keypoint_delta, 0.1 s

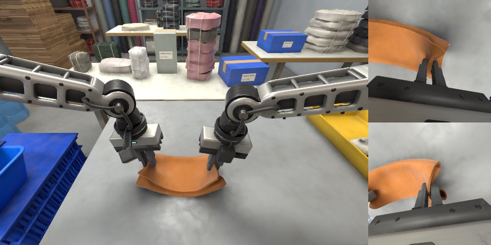R 80 373 257, -15 99 1, 99 15 -6, 8. L -98 372 268, 15 99 -1, -99 15 7, 12. Base. Head 0 40. Camera 1176, 0 65 76, 100 0 0

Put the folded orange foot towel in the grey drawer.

R499489499504501502496499502 L500489506506499498494501498 E500499
